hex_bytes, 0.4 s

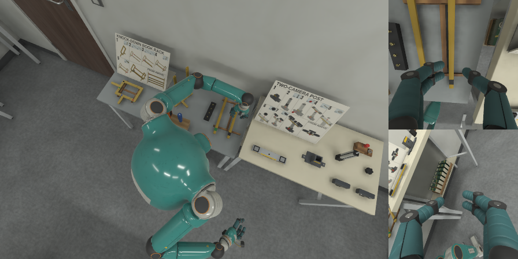R 284 1221 -144, 70 58 42, 3 56 -83, 34, tips 0 -26 145, 12 25 146, -12 25 146. L 296 1175 509, -1 100 1, 93 1 -38, 33, tips 0 26 145, 12 -24 147, -12 -24 147. Base. Camera 1295, 1 94 33, 100 -1 0

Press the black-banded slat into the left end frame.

800800800800800800BB3800800800800800800800800800770816A727D77DF7ACBBC800800800800800800800800800800800800
